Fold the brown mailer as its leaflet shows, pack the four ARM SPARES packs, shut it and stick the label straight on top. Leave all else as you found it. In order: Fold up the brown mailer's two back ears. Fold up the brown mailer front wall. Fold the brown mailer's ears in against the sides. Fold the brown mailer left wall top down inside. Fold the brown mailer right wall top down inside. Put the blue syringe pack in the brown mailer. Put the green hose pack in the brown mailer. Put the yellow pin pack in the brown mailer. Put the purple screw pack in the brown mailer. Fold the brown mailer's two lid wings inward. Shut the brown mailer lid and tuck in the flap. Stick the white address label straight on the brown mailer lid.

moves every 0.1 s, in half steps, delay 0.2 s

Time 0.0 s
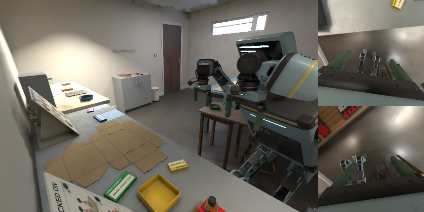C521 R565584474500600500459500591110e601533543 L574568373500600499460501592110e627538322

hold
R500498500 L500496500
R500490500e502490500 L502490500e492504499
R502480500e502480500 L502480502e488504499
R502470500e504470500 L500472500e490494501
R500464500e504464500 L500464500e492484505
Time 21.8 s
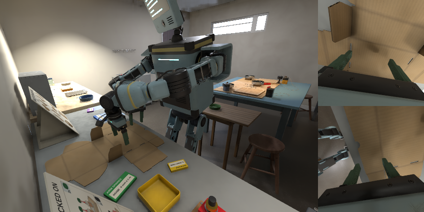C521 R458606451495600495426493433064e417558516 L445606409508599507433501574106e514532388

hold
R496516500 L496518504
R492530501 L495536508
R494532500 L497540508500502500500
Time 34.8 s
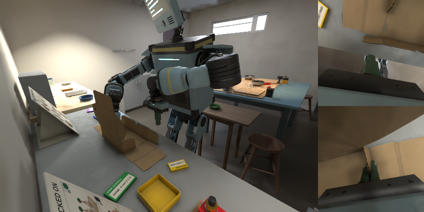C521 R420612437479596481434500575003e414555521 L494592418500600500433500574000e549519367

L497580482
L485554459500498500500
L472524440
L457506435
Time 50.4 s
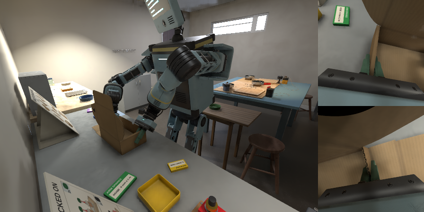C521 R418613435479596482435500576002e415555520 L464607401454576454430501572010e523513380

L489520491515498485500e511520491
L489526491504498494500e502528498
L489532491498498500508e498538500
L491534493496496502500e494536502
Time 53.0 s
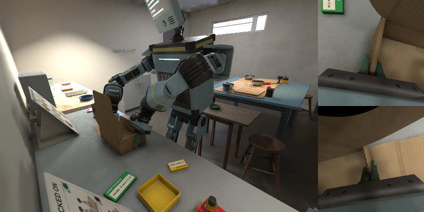C521 R418613435479596482435500576002e415555520 L462611401462586466431498572014e529519376

L497512484
L497510484
hold
hold
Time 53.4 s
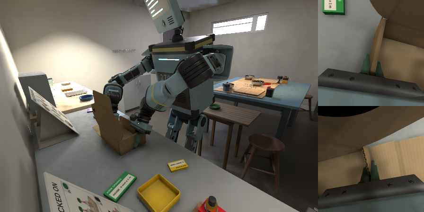C521 R418613435479596482435500576002e414555520 L462611400463586465431499572009e529518376

hold
L497514484
L497522484
L497528484
L499536484
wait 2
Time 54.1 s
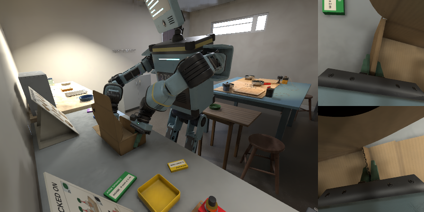C521 R418613435479596482435500576002e415555520 L462611400463586465431499572009e529518376

L499540484
L499542484492496505510
L499544484492496505505
hold
hold
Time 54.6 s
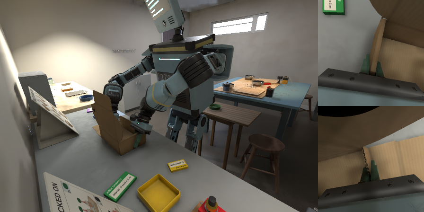C521 R418613435479596482435500576002e415555520 L463611400463586466431499572019e529519376

hold
hold
hold
hold
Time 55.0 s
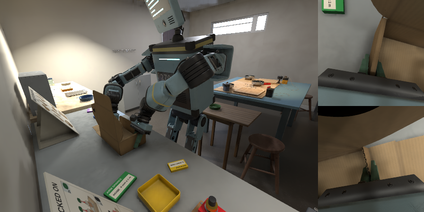C521 R418613435479596482435500576002e415555520 L463611400463587466430499572014e529519376

L499524488490500505503
L499508492490500505504
L502494496488502507500
L502482502485502511500
L506476506476502524500
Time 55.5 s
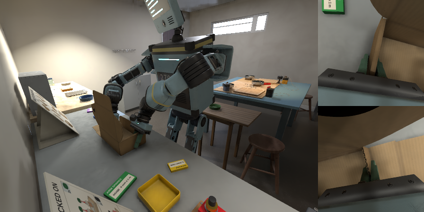C521 R418613435479596482435500576002e414555520 L463611400463586465431500572018e529518375

L504474506466502533500
L504488504466500535500
L500500502470500532500e464524527
L496508496481500519500
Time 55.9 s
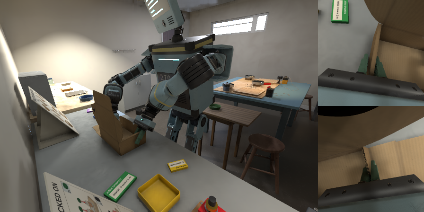C521 R418613435479596482435500576002e414555520 L464605401449571451432501573018e528522377

L487508489492500507495e483500513
L489510487e492498505
L493506486500500500496e498498500
L497508490500500500496
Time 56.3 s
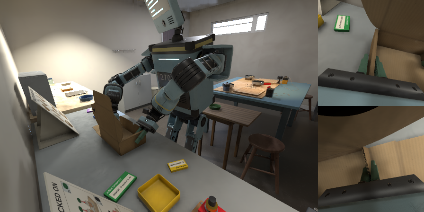C521 R418613435479596482435500576002e415555520 L463605401440557444432500573013e523522380

L499506492500498498497
L499506492
hold
L499506492500498500497
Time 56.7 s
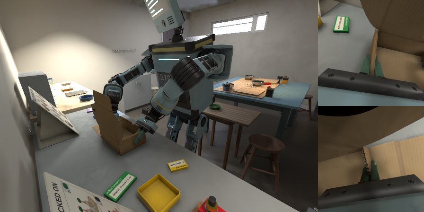C521 R418613435479596482435500576002e415555520 L462605400440557445432500574009e523522380

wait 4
L499512492509498489500
L497516492519498481500
L497520490524498474506
L497526490528498472500e521488486
L495530488528496472500e525502484
